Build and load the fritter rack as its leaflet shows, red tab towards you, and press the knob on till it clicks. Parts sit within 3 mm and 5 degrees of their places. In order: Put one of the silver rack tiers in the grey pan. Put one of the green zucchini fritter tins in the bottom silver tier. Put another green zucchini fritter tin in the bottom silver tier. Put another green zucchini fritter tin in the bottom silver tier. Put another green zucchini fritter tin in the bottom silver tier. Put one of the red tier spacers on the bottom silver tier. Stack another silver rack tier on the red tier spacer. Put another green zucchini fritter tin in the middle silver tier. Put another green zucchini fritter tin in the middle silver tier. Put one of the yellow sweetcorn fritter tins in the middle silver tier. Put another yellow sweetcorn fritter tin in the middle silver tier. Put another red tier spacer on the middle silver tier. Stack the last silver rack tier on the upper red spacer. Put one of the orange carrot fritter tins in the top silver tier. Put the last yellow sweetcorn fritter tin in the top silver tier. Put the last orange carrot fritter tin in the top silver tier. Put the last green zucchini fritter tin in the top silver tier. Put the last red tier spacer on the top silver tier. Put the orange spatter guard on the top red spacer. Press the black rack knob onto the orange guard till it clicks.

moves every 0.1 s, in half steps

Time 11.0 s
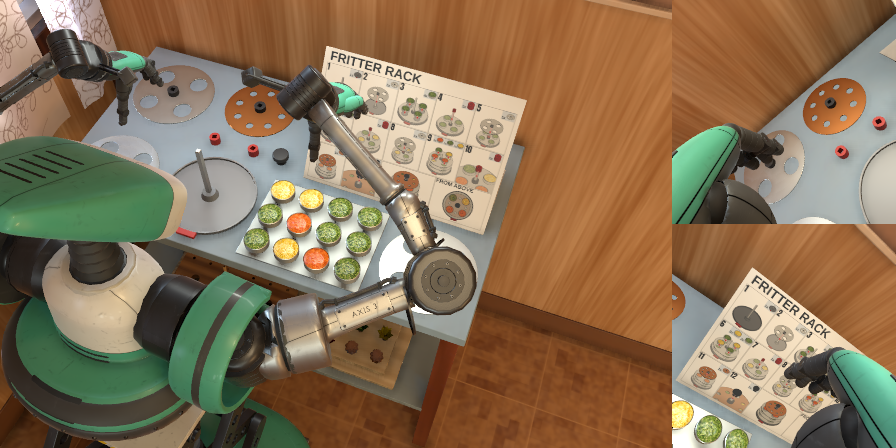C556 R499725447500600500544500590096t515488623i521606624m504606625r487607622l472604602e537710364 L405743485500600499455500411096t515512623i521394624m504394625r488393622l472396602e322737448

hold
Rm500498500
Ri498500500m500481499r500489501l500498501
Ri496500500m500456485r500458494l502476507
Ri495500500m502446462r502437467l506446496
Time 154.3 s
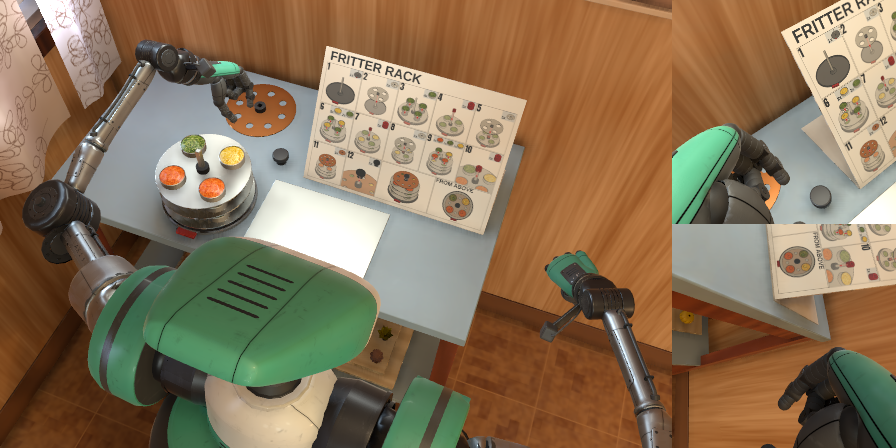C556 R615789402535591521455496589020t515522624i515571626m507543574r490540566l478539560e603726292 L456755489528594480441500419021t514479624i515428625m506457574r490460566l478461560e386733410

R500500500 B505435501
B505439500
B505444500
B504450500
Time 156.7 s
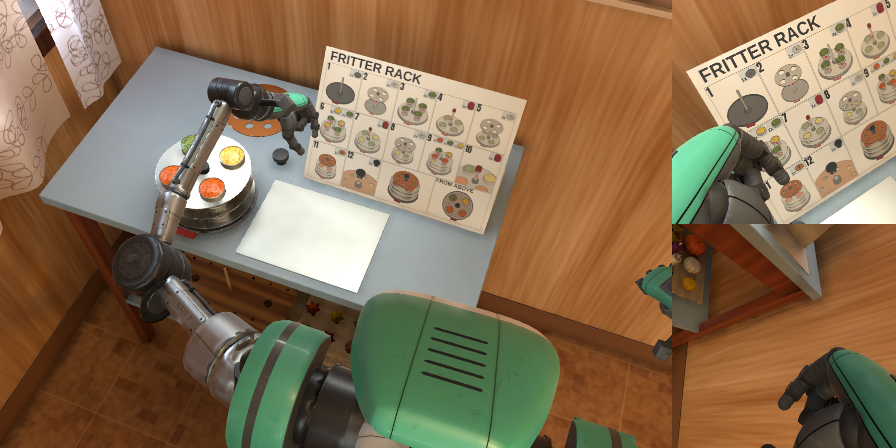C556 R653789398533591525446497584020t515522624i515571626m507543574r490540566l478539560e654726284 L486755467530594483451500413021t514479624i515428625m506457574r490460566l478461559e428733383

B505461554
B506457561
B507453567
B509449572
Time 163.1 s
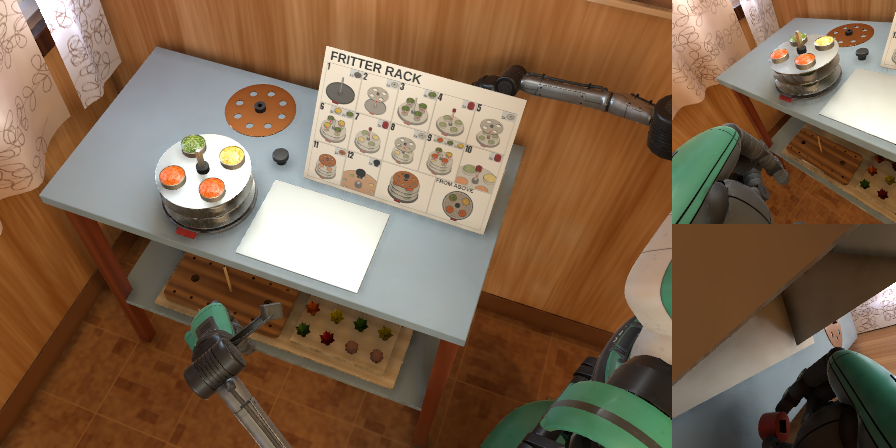C556 R564793515490591540401495487010t515529624i516564625m506544567r490540559l479540553e657733456 L462755365527594520560500420021t514479624i515428625m506457574r490460566l478461559e519733277

R572490466
R577494463m500500497l500501499
R577492463
R576490462m500501498r500501499l500501499
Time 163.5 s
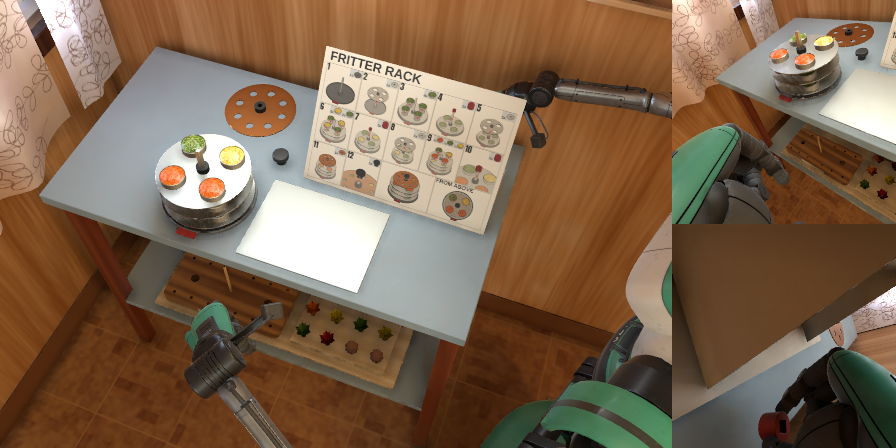C556 R579792508489591540401494487010t515529624i516564625m506544563r490541557l478541552e676730455 L462755365527594520560500420021t514479624i515428625m506457574r490460566l478461560e519733277

R574490460
R567490457
R558488452r499502499
R548488449
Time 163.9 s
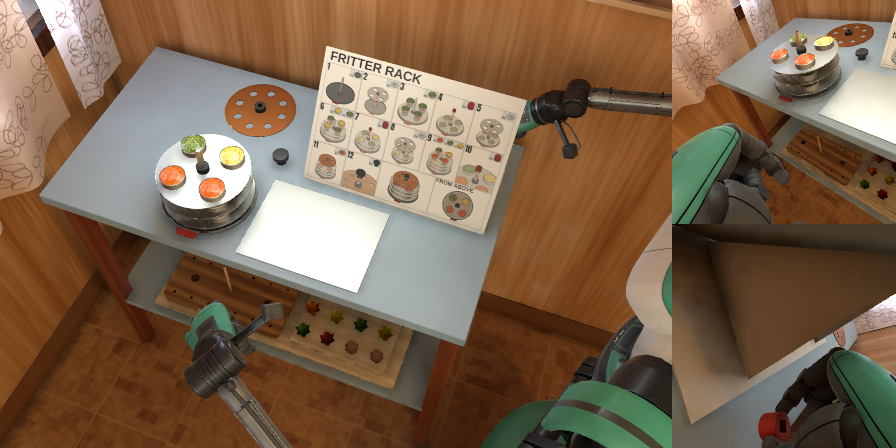C556 R592789498489591540401494487010t515529624i516564625m506545563r490543556l478541551e692728450 L462755365527594520560500420021t514479624i515428625m506457574r490460566l478461560e519733277

R537490452
R521494471
R509498489
hold
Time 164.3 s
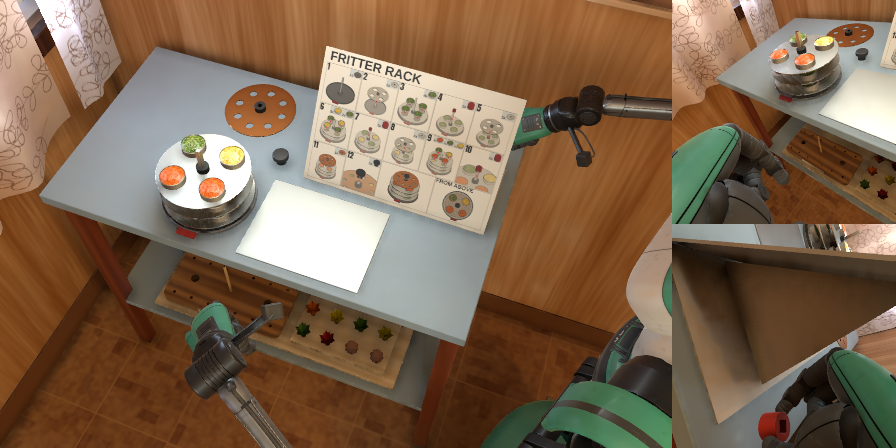C556 R596788493489591540401494487010t515529624i516564625m506545563r490543556l478541551e699726447 L462755365527594520560500420021t514479624i515428625m506457574r490460566l478461560e519733277

hold
hold
R500498500 B500503496
B499507490
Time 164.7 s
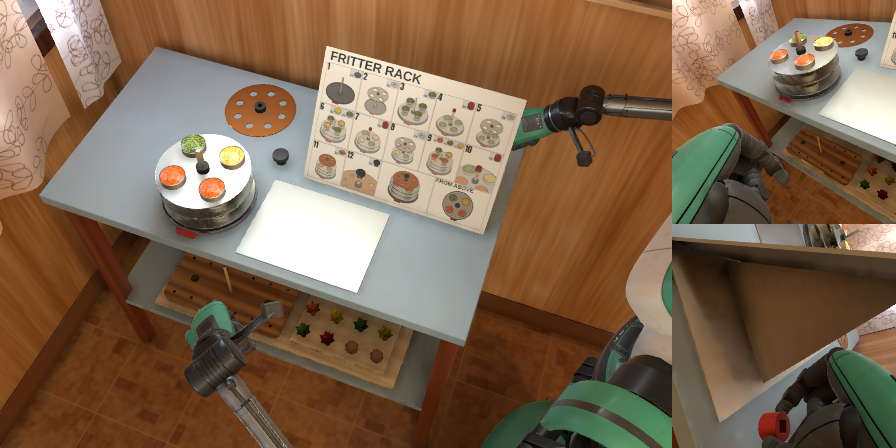C556 R597789493490591540401495487010t515529624i516564625m506545563r490543556l478541551e699726447 L462755366527594520559500420021t514479624i515428625m506457574r490460566l478461559e519733277

B499513481
B498519473
B498525465
B497530458
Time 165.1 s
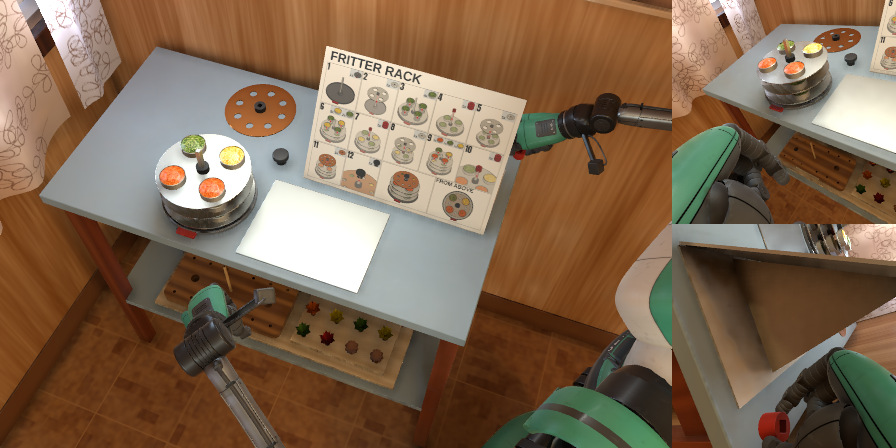C556 R605788489493591540400495496010t515529624i516564625m506545563r490543556l478541551e702726436 L460755373529594518552500415021t514479624i515428625m506457574r490460566l478461560e510733280

B498535450
B498539443
B498543437
B497547431
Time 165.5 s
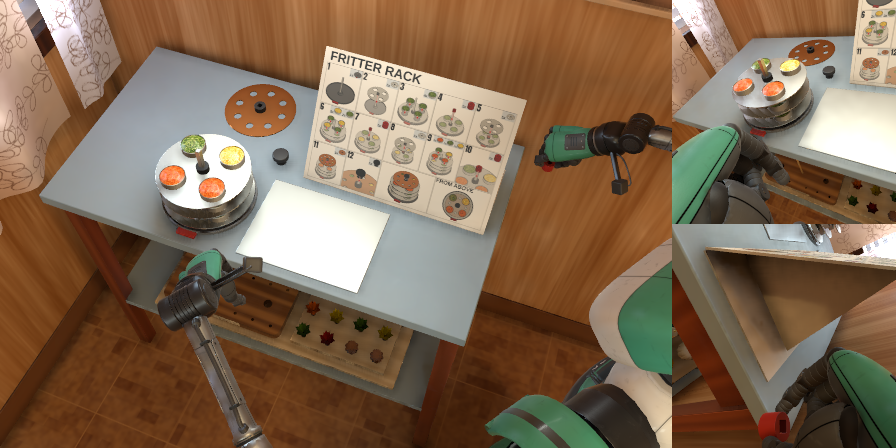C556 R620789479500591541401495512010t515529624i516564625m506545563r490543556l478541551e707726412 L458755389532594513538500407021t514479624i515428625m506457574r490460566l478461559e493733288

B497551426
B497555422
B498557419
B498559416
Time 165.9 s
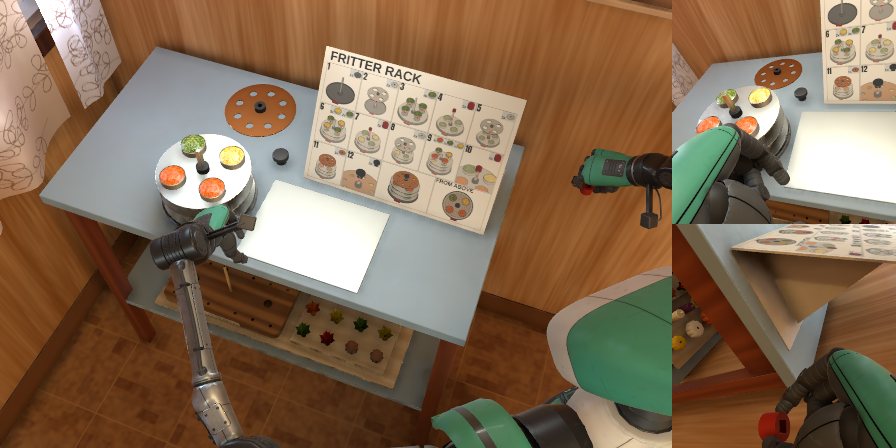C556 R637788462509591540406494534010t515529624i516564625m506545563r490543556l478541551e707726378 L459755410534594505516500401021t514479624i515428625m506457574r490460566l478461560e471733304

B498560414
B498561412
B498561412
B498561412
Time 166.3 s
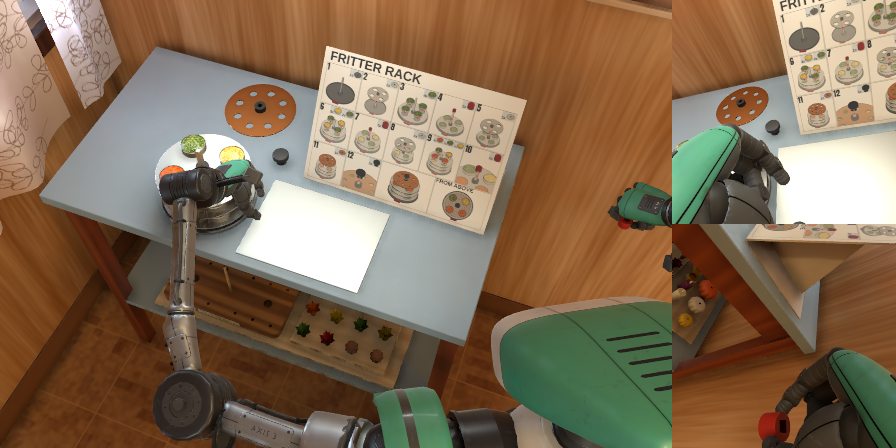C556 R651788439519591536418494556010t515529624i516564625m506545563r490543556l478541551e699726341 L466755434534594497491500400021t514479624i515428625m506457574r490460566l478461560e452733328

B498561413
B498559415
B497557418
B497555421
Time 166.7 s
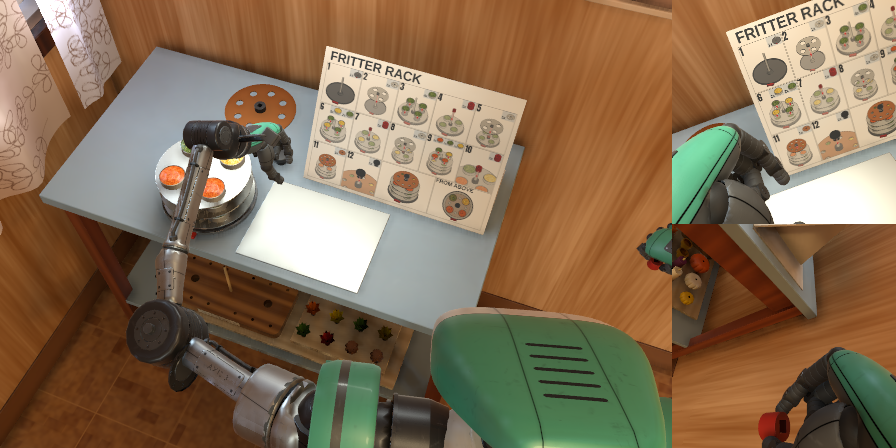C556 R659788414527591531434495574010t515529624i516564625m506545563r490543556l478541551e681726307 L478755453532594489467500406021t514479624i515428625m506457574r490460566l478461560e439733354

B497552425
B498548430
B498545435
B498541441
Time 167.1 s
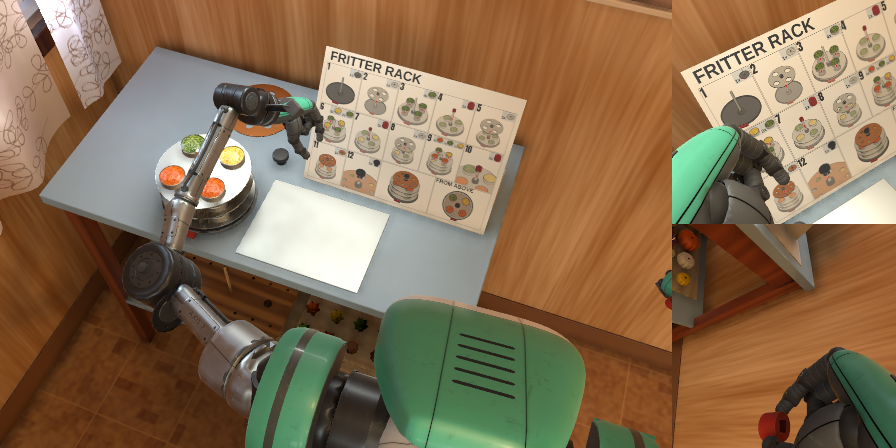C556 R661788393533591525449495586010t515529624i516564625m506545563r490543556l478541551e661726283 L491755467529594483449500414021t514479624i515428625m506457574r490460566l478461559e433733379

B497536448
B497531456
B498526463
B499521470
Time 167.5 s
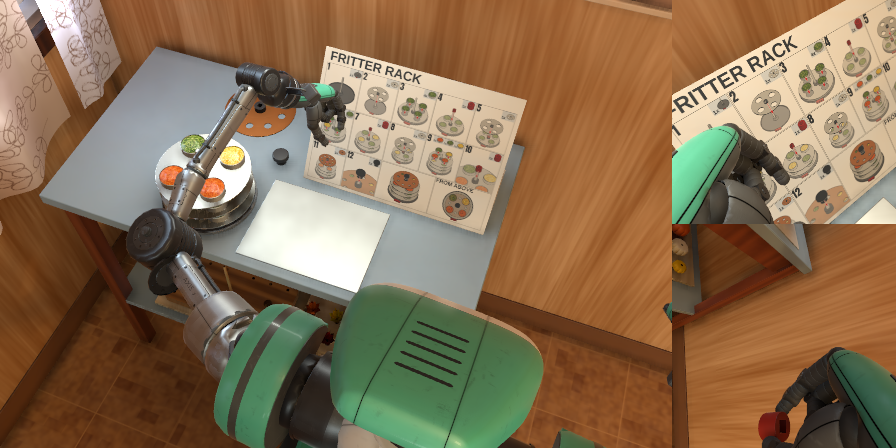C556 R660788380536591521460495592010t515529624i516564625m506545563r490543556l478541551e645726270 L500755474527594479439500421021t514479624i515428625m506457574r490460566l478461559e432733395

B499515478
B499509487
B499504495
B499505499
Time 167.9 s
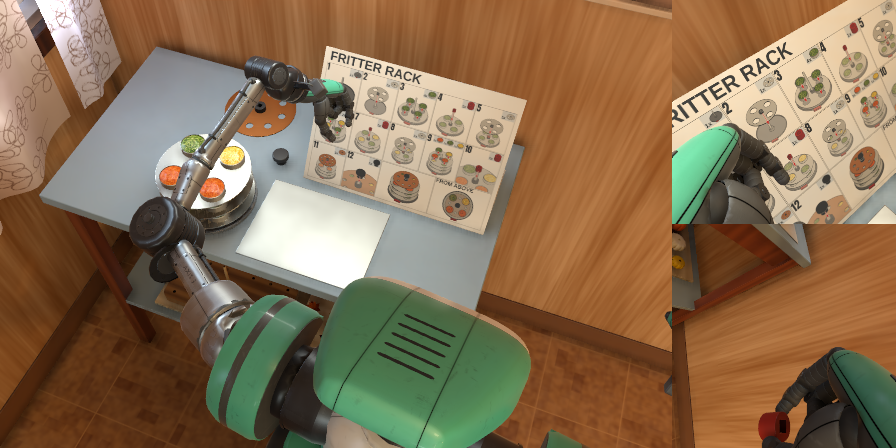C556 R660788377536591519463495593010t515529624i516564625m506545563r490543556l478541551e640726266 L503755476526594478436500423021t514479624i515428625m506457574r490460566l478461560e432733400

B499510500
B499518500
B498526500
B498533500
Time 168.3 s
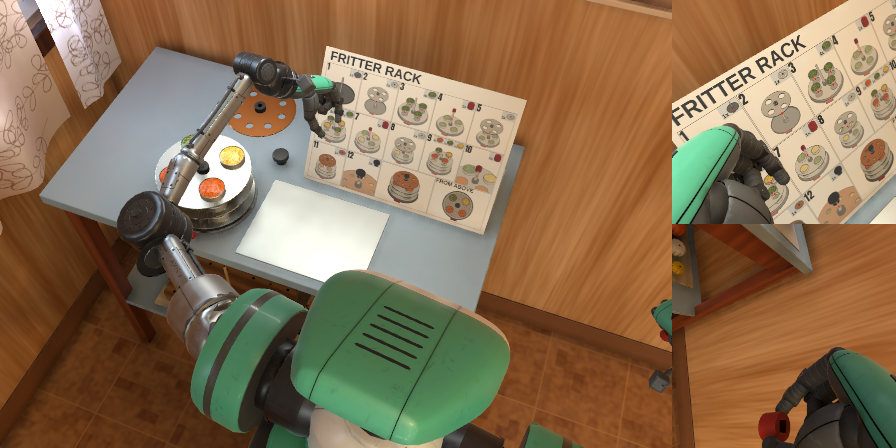C556 R653789380536591520464494593010t515529624i516564625m506545563r490543556l478541551e634726269 L496755480526594478436500423021t514479624i515428625m506457574r490460566l478461560e426733403

B497539500
B497545500
B496551500
B496555500
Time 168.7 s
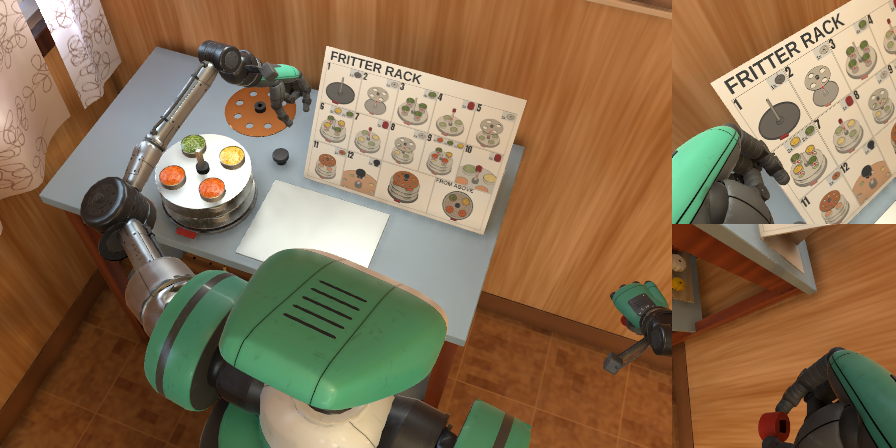C556 R635789388536591520464494593010t515529624i516564625m506545563r490543556l478541551e617726276 L479755488526594478436500423021t514479624i515428625m506457574r490460566l478461559e410733411

Rt502513496 B495558500
B496561500
B495563500
B495564500
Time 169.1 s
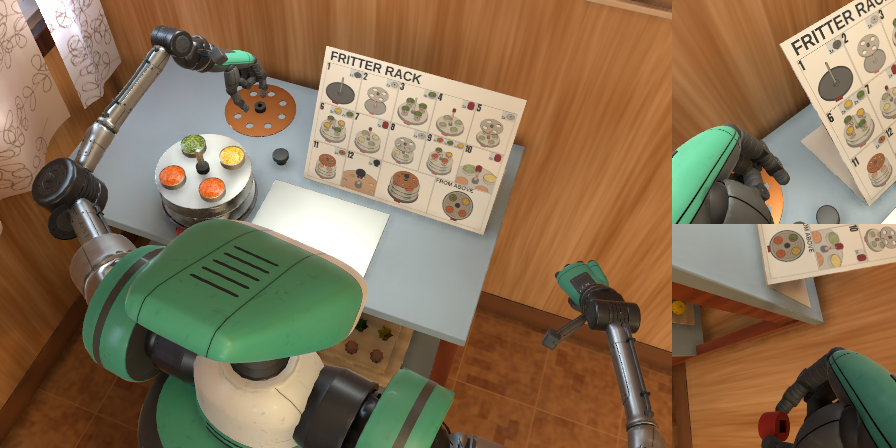C556 R612789399536591519464495593010t516529624i516564625m506545563r490543556l478541551e595726287 L456755499526594478436500423021t514479624i515428625m506457574r490460566l478461560e387733421

B495564500
B496563500
B496560500
B496557500
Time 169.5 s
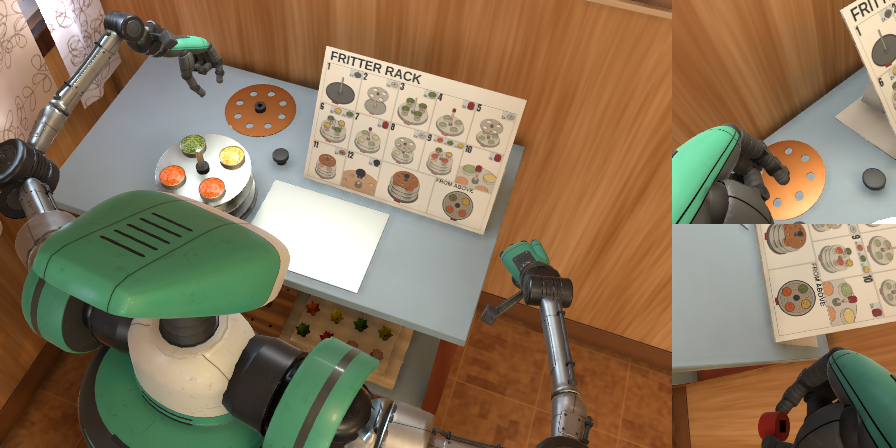C556 R589788410536591519464495593010t516529624i516564625m506545563r490543556l478541551e571726298 L432755510526594478436500423021t514479624i515428625m506457574r490460566l478461560e364733432

B496554500
B496549499
B497543499
B497537500
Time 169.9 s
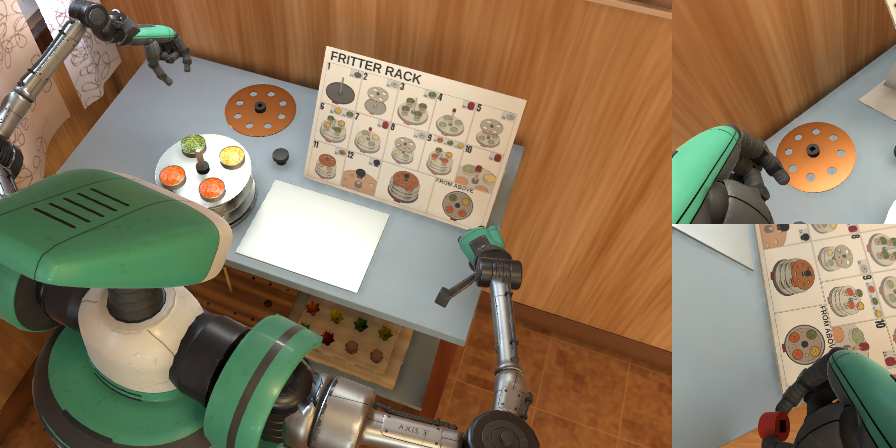C556 R571788418536591519464495593010t516529624i516564625m506545563r490543556l478541551e553726306 L415755518526594478436500423021t514479624i515428625m506457574r490460566l478461559e345733441

B498531500
B498524500
B499517500
B499509500
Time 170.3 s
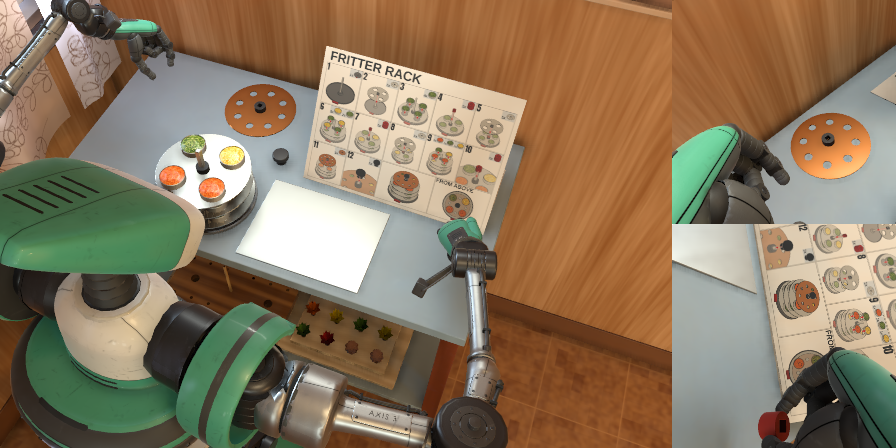C556 R563788422536591519464495593010t516529624i516564625m506545563r490543556l478541551e543726311 L407755522526594478436500423021t514479624i515428625m506457574r490460566l478461559e336733446

hold
hold
hold
hold
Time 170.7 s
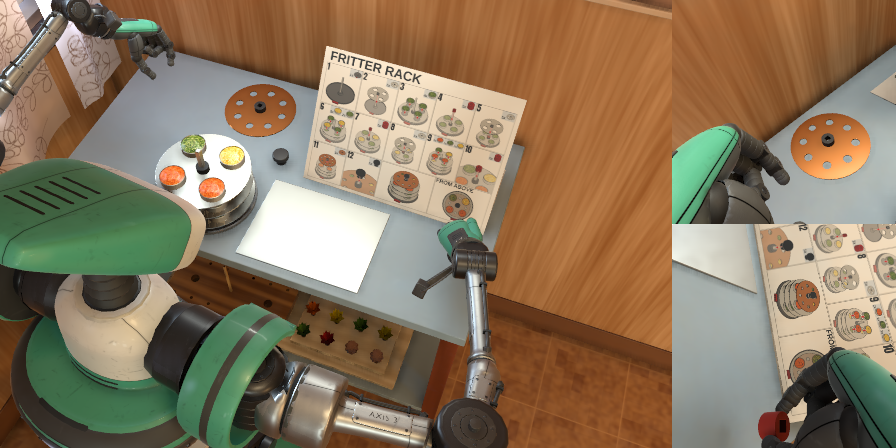C556 R563789422536591519464495593010t516529624i516564625m506545563r490543556l478541551e543726311 L407755522526594478436500423021t514479624i515428625m506457574r490460566l478461560e335733446

hold
R466490513500498500500
R433482525500496500500
R408474536500494500500
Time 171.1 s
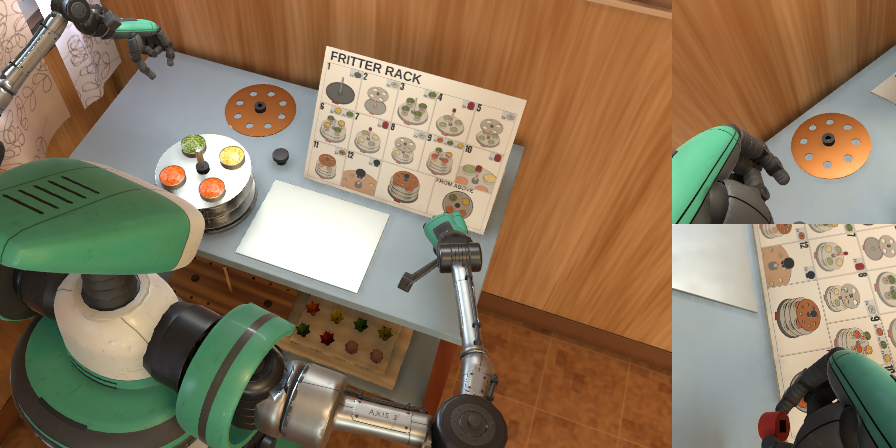C556 R555786425536591520462495592010t516529624i516564625m506545563r490543556l478541551e543726312 L407755522526594478436500423021t514479624i515428625m506457574r490460566l478461559e335733446

R397472540500492500500
R393470541500492500500
R393470541500492500500
R395470543500492500500
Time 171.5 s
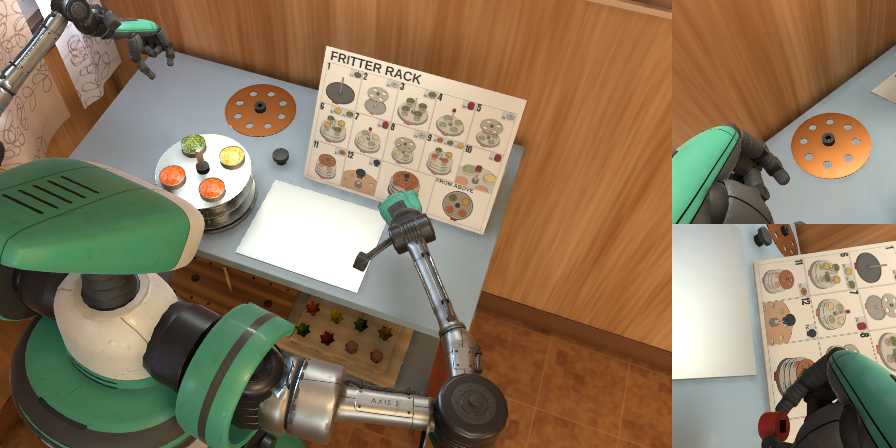C556 R533780434535591522457495590010t516529624i516564625m506545563r490543556l478541551e544727320 L407755522526594478436500423021t514479624i515428625m506457574r490460566l478461560e335733446

R393472541500492500500e506498565
R395470543500494500500e505494569
R396470541500494500500
R396472541500492500500
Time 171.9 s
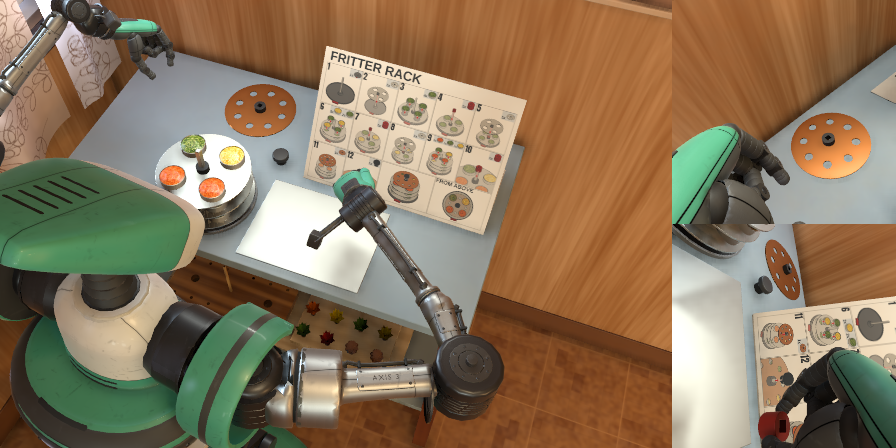C556 R511774443534591523453495588010t516529624i516564625m506545563r490543556l478541551e545727334 L407755522526594478436500423021t514479624i515428625m506457574r490460566l478461560e335733446

R395470543500492500500
R395470543501492498500
R395470543500492500500e476490595
R395470543500492500500t500512497e469486594
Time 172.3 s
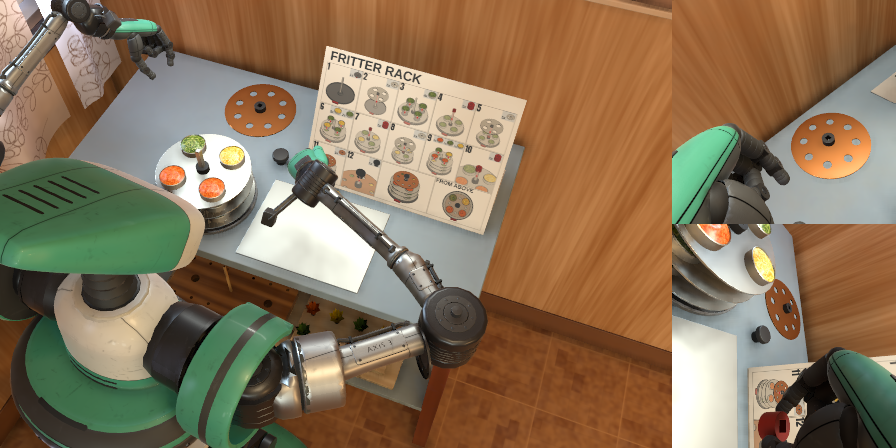C556 R490769452533591525448495585010t516529624i516564625m506545563r490543556l478541551e542727353 L407755522526594478436500423021t514479624i515428625m506457574r490460566l478461560e335733446

R393470541500492500500e462486593
R393472539502494501500e457488589
R394474537502494501500
R393476536501492498500
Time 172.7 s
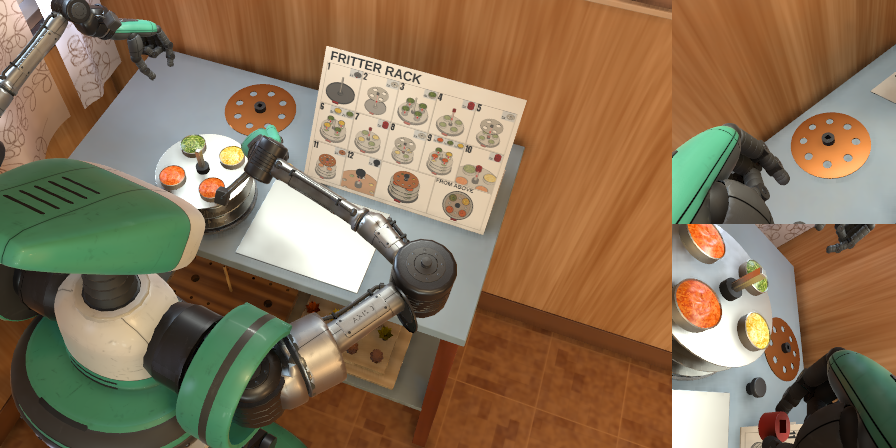C556 R468763461531591527444495583010t515529624i516564625m506545563r490543556l478541551e533724372 L407755522526594478436500423021t514479624i515428625m506457574r490460566l478461559e335733446

R391474537501492498500
R390476533500492500500
R391476532502492501500e424482567
R392478530502492501500e422480560
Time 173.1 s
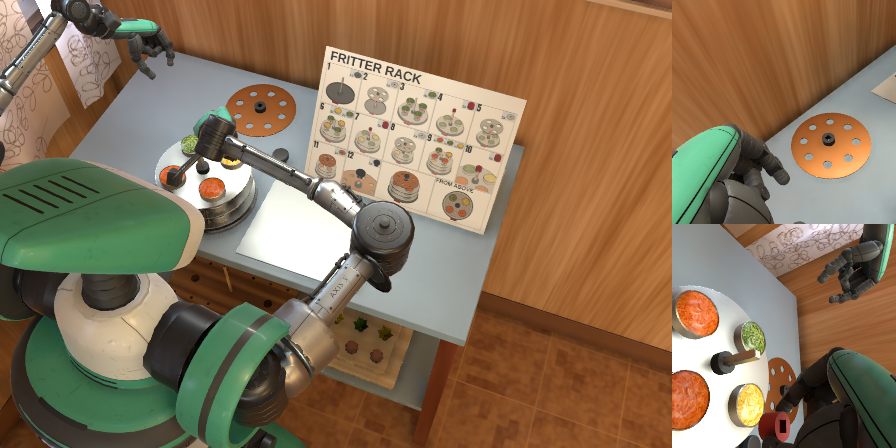C556 R445758468530591528439496579010t515529624i516564625m506545563r490543556l478541551e518721388 L407755522526594478436500423021t514479624i515428625m506457574r490460566l478461560e335733446

R399480528503492500500
R422496522
R450506516502496501500
R478510508
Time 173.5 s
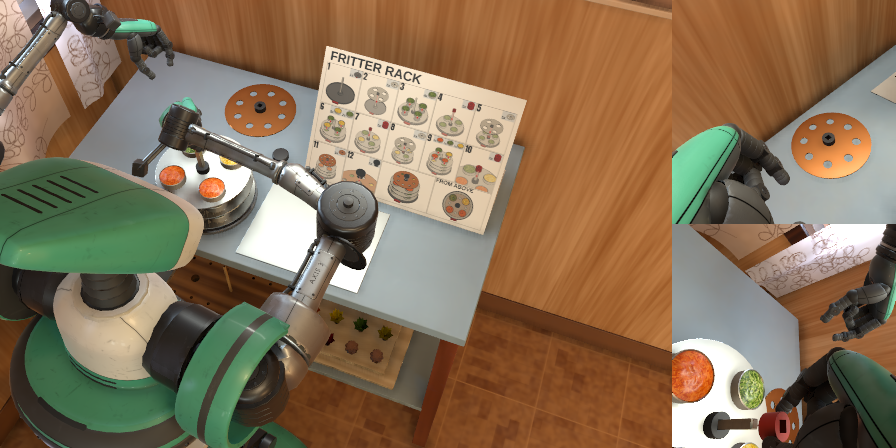C556 R431758473529591529436495577010t515529624i516564625m506545563r490543556l478541551e505720397 L407755522526594478436500423021t514479624i515428625m506457574r490460566l478461560e335733446

hold
hold
hold
hold
R500504500500502500500
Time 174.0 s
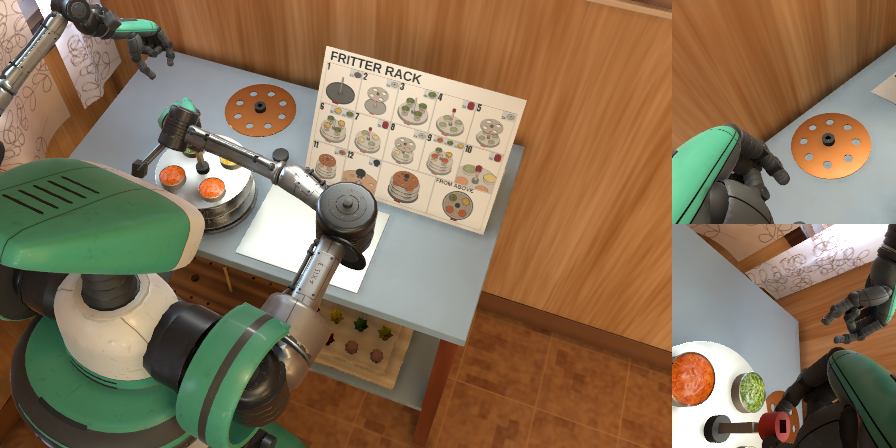C556 R430758473529591530436495577010t515529624i516564625m506545563r490543556l478541551e505720397 L407755522526594478436500423021t514479624i515428625m506457574r490460566l478461559e335733446

R501508498500504497500
R500512497500504497500
R500510497498504499500
R501512498
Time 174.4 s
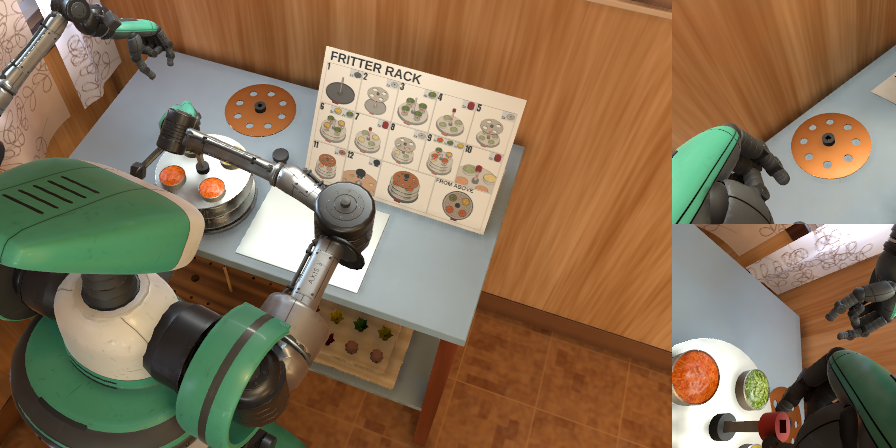C556 R431760472530591529438496579010t515529624i516564625m506545563r490543556l478541551e504721397 L407755522526594478436500423021t514479624i515428625m506457574r490460566l478461560e335733446

R500512500
R500512500
hold
hold
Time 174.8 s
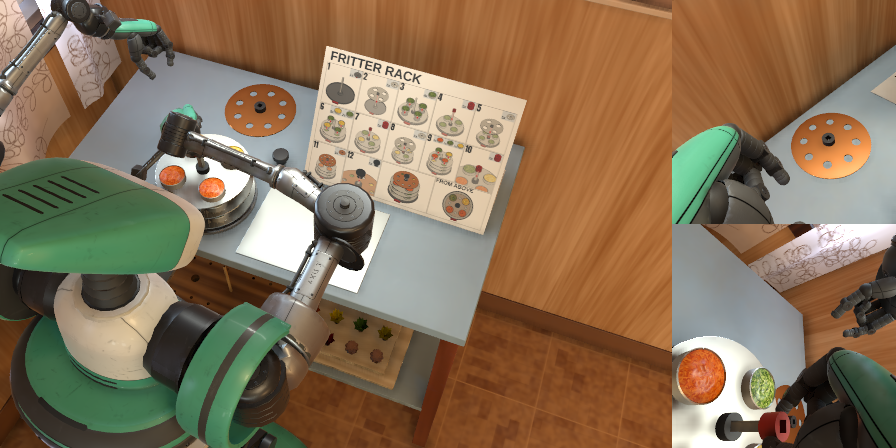C556 R431762472531591528439496579010t515529624i516564625m506545563r490543556l478541551e504722397 L407755522526594478436500423021t514479624i515428625m506457574r490460566l478461559e335733446

hold
R500508500497500503500t501512497i501489497
R502516501495500506500t501510497i501491498
R504516501489500517500t501508498i501492498
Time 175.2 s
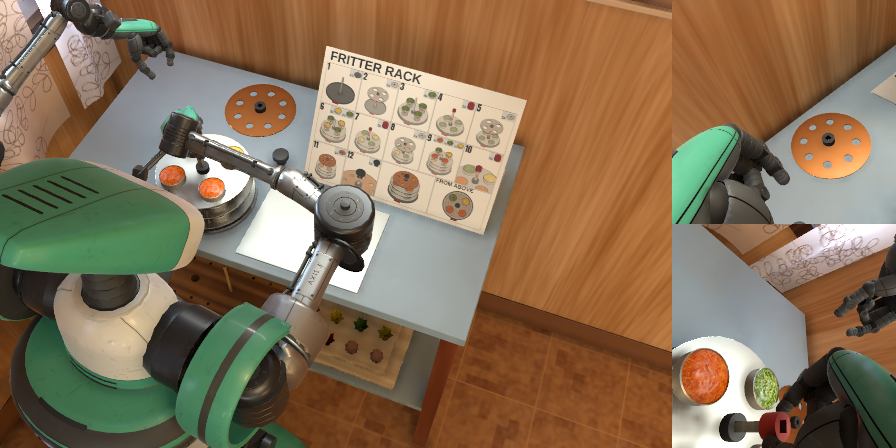C556 R431764472529592526439496579010t515529624i515564625m506545562r490543556l478541551e504723397 L407755522526594478436500423021t514479624i515428625m506457574r490460566l478461559e335733446

R506510502481500526500t501507498i501493498
R507508504477500531500
R505508504476500532500t501506499e512522492
R505508504476500532500i501494499
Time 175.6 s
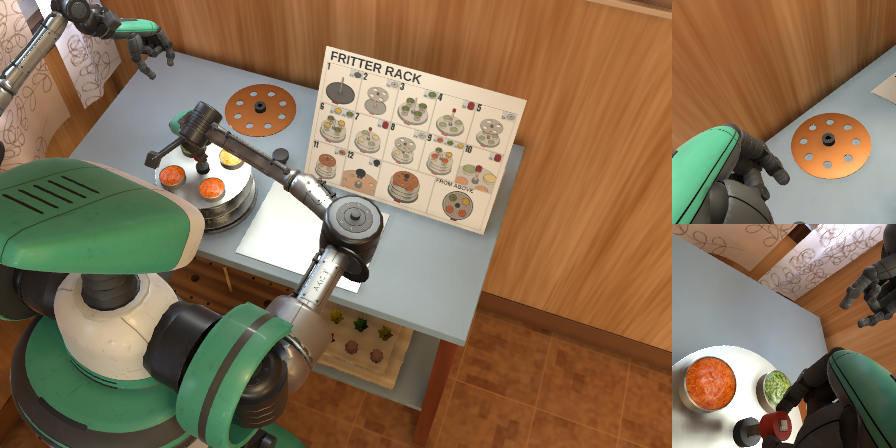C556 R431767473510599513439496580011t515529624i515564625m506545562r490543556l478541551e507728396 L407755522526594478436500423021t514479624i515428625m506457574r490460566l478461559e335733446

R507508504475500534500t501506499m500500501
R507508504475500534500
R506510505476500532500r500500501
R505514504480500525500t500505498l500500501
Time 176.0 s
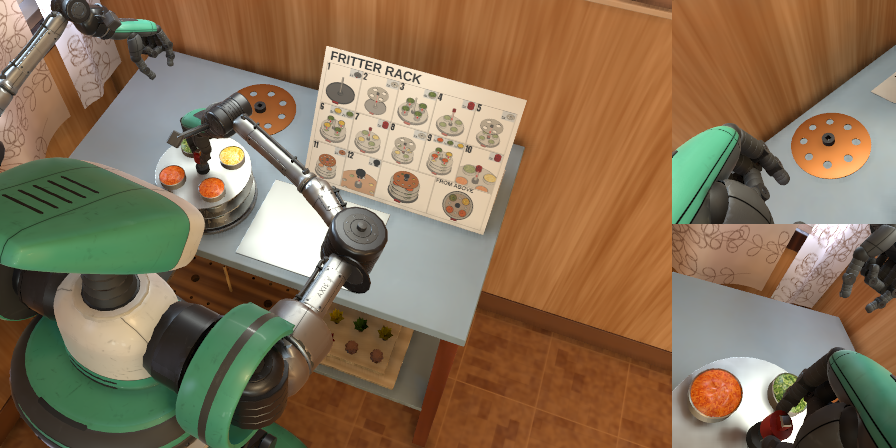C556 R431768473486599495440496580011t516529624i515565625m506545563r490543556l478541551e508735394 L407755522526594478436500423021t514479624i515428625m506457574r490460566l478461559e335732446

R503518503485500518500
R502520501491500511500t500505499m500500501
R500520500t500504500i500495499
R500512500t500501500i500498500m500499500
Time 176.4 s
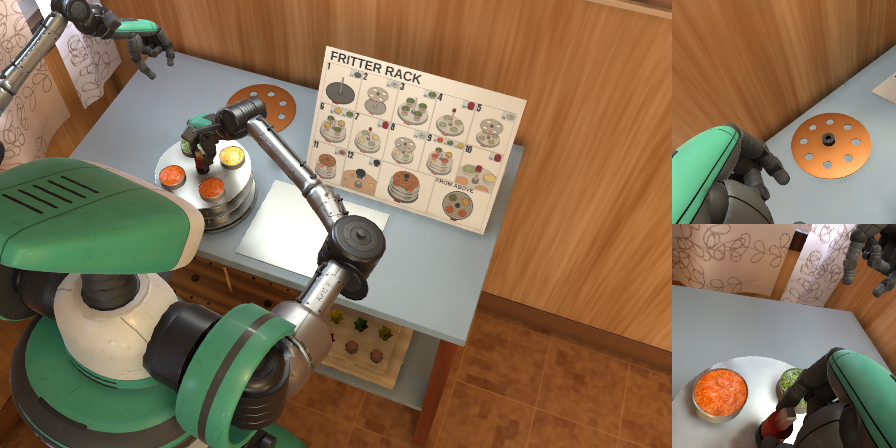C556 R431772473478597488441497580011t515529624i515565625m506545564r490543557l478541552e507739394 L407755522526594478436500423021t514479624i515428625m506457574r490460566l478461559e335732446

R500506500t500500499i500501500m500500499
Rt500499500i500501500
Rt500498500i500502500
Rt500498500i500503500
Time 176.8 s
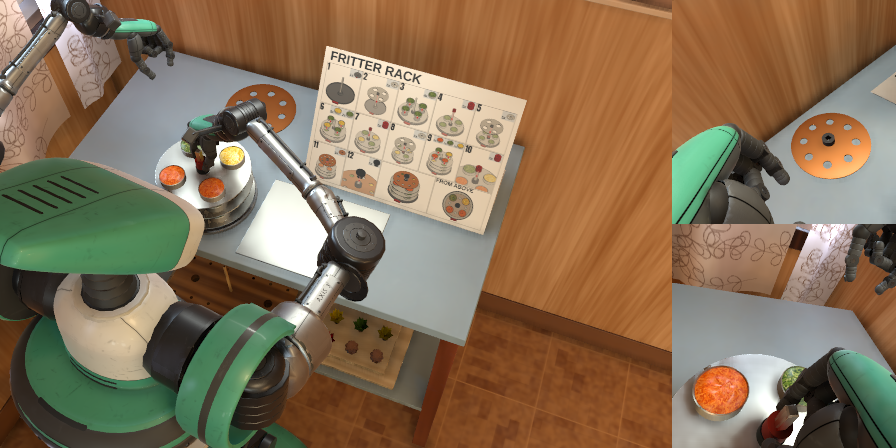C556 R432773473478597488441496581014t515527624i515566626m507545563r490543557l478541552e507739394 L407755522526594478436500423021t514479624i515428625m506457574r490460566l478461559e335732446

Rt500497500i500504500
Rm500499505r500500502l500500501
Rt500498500i500502500m500498507r500497504l501497503
R503492497m500499507r500499504l501499503 L507504501500496500500
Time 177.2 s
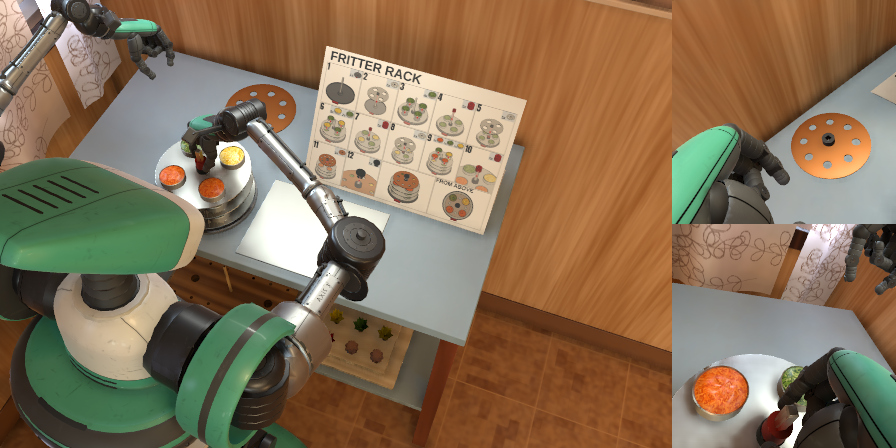C556 R431773473478597488441496581018t515524624i515570626m507543567r490542559l478540553e507739394 L407755522526594478436500423021t514479624i515428625m506457574r490460566l478461560e335732446

R510476498500502500500m500500506 L526520509500488500500
R528464497500504500500t500499501m500501503r500500502l500500502 L548538517500478497500
R561474496500508500500m500500502r500500502 L565550522500470497500
R589492493498510499500t500499500m500500502r500500502l500500502e554494466 L569558523500464497500
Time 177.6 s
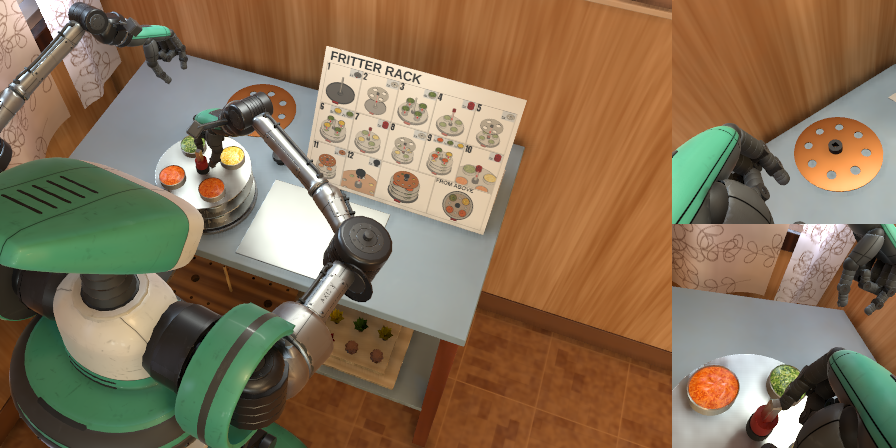C556 R437768473478597489443496582019t515523625i515571626m507543573r490541562l478540556e511738392 L415762525530594481447500415021t514479624i515428625m506457574r490460566l478461560e338735448

R606504491497510500500r500500502e557500459 L575560523500462497500
R610506490497510500500r500500502l501500502e554506454 L573562521500462497500
R610512490497510500500e549508453 L572560523500464497500
R608518488498510499500r500499501e545506452 L572560523501464496500
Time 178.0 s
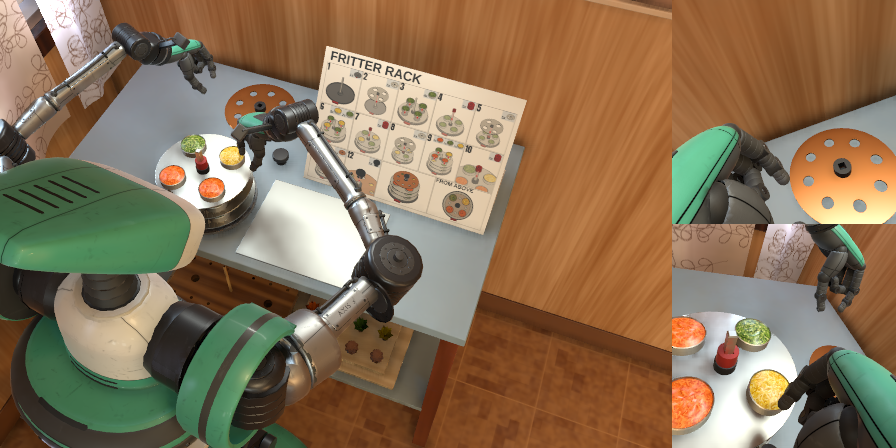C556 R459770471477597489450497586020t515522624i515571626m507543574r490541565l479540558e522738383 L430774530536593489471500404021t514479624i515428625m506457574r490460566l478461559e347740451

R608524485498510499500r500499501l500500501 L575558523501462496500
R606526484497512500500 L577554522501462498500
R606530481497512500500 L577552522501462498500
R606532481498510499500 L573548521501466498500
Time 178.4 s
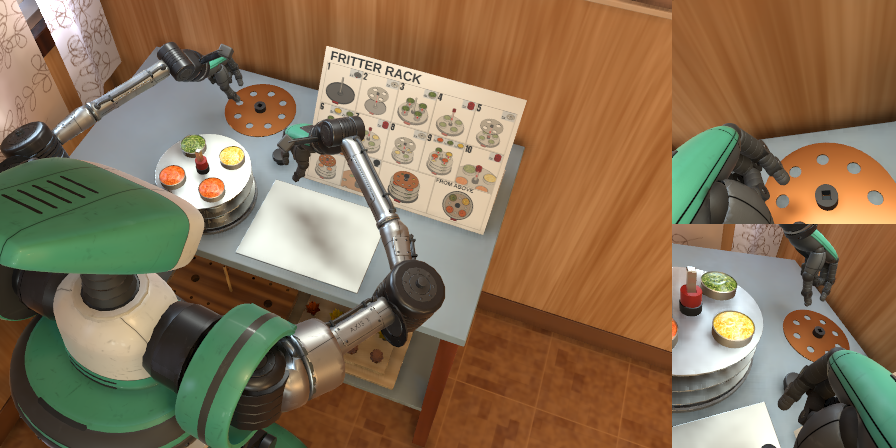C556 R481775467476597490457499590020t515522624i515571626m507543574r490540566l478539559e530741372 L446786535539592498496500400021t514479624i515428625m506457574r490460566l478461560e362745454

R605530480498510499500 L555546515501472498500
R599528478498510499500e526502456 L535536511501480498500
R584522476498510499500 L515522504
R563514480498508499500
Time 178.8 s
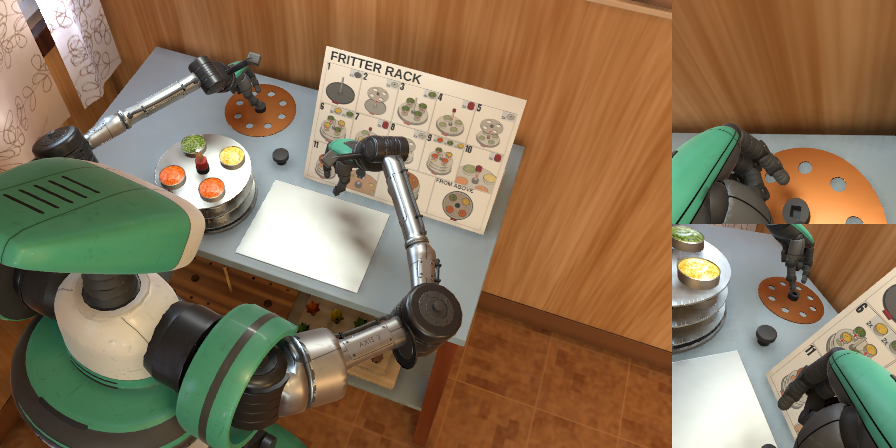C556 R502781463476597491464499593020t515522624i515571626m507543574r490540566l478540559e535742363 L455794537540591504510500400021t514479624i515428625m506457574r490460566l478461560e373749455

R533506488
hold
hold
hold
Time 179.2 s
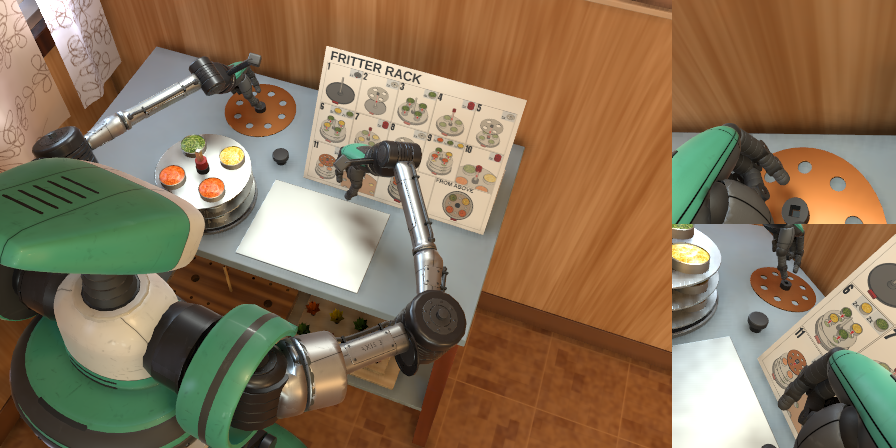C556 R506782461476597491465500594020t515522624i515571626m507543574r490540566l478540559e536742361 L454794537540591504510500400021t514479624i515428625m506457574r490460566l478461559e373749454

hold
L500514503t501498500i500502500
L501530506t501496500i500503500
L500536503t501499500i500501500
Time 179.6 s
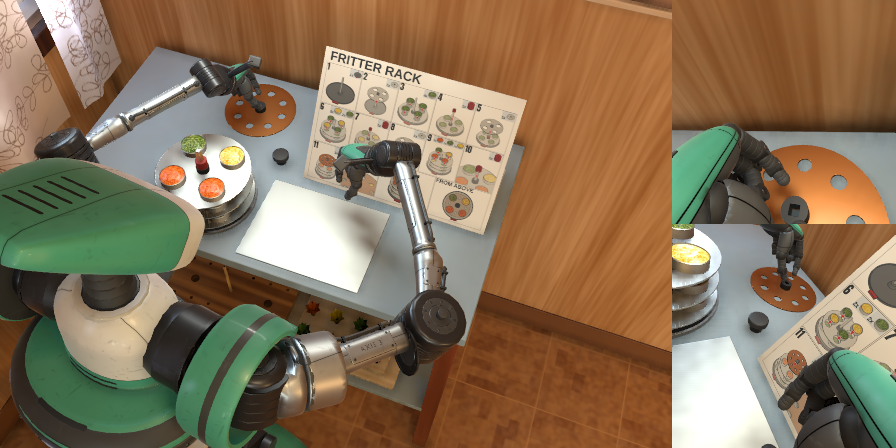C556 R506782461476597491465500594020t515522624i515571626m507543574r490540566l478540559e536742361 L454797538540592504510500400019t515477624i515429625m506457574r490460566l478461560e374750454

L502530501t500498500i500502500
L500520500t500493499i500507499m500500498r500500498l501500498
L498512499t500496500i500504500m499500500r500500501l501500500
L498504499t500502500i500503500m500500501r500500501
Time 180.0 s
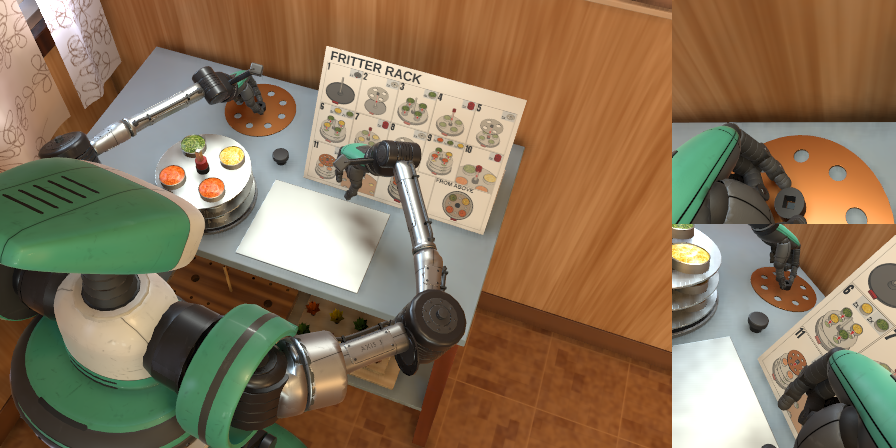C556 R506782461476597491465500594020t515522624i515571626m507543574r490540566l478540559e536742361 L455801538540591504510500400013t515473624i515433625m506457573r490460565l479461559e375751454

R500500500 Lt500499500m500500501l500500501
Lt501493498i501507498m500500498r500500498l500500498
Lt501487497i501512497m500500497r500500497
L501494498t501487497m500500497r500500497l501500497
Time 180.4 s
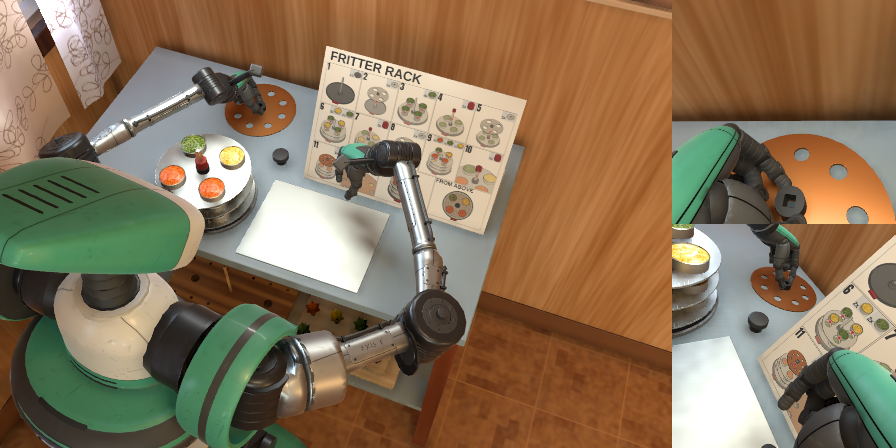C556 R506782461476597491465500594020t515522624i515571626m507543574r490540566l478540559e536742361 L454802538540591504510500400012t515473624i515435625m506457572r490460564l479461557e375751453

L498476493500508500500i502512497m500500497r500500497
L496456486500516500500t501487497i502513496m500500497r500500497l501500498
L489440475500526500500m500500497r500500497l500500498e454476506
L488436464500534500500m500500497r500500497l500500498
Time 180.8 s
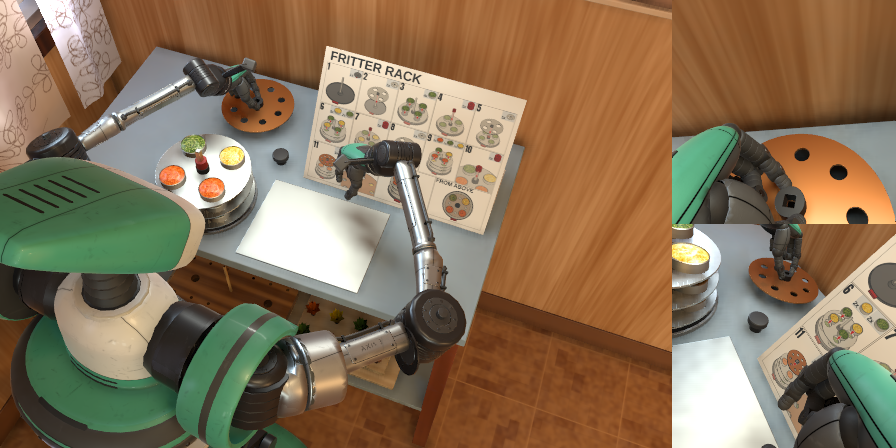C556 R506782462476597491465500594020t515522624i515571626m507543574r490540566l478540559e536742361 L453793534540592499497500400012t515472624i515435625m506457568r490460560l479461555e370749454

L485434459500538500500
L486432454498540499500m500500497r500499498l500499498
L486432454498540499500
L486434454498540499500
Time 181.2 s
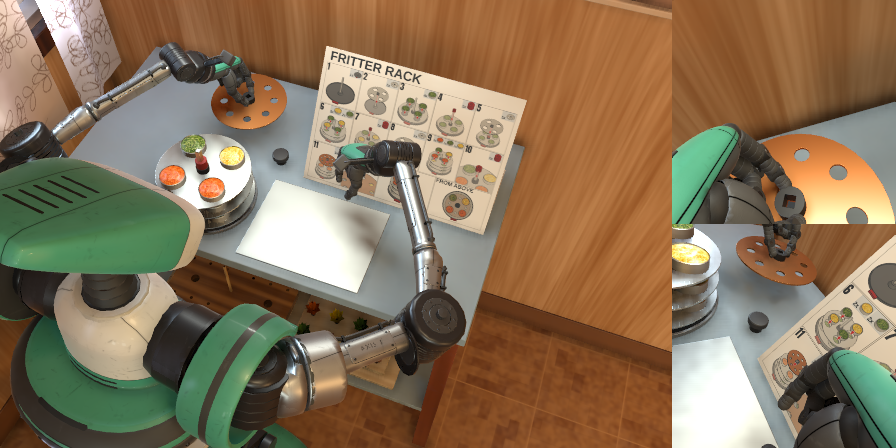C556 R506782461476597491465500594020t515522624i515571626m507543574r490540566l478540559e536742361 L450780525539591488470500405012t515473624i515435625m506457565r491459558l479460553e359745454

L484436453500540500500m500499498r499499498l500499499
L484438450500540500500
L484444448498540499500
L483448445498540499500r500498499l500499499
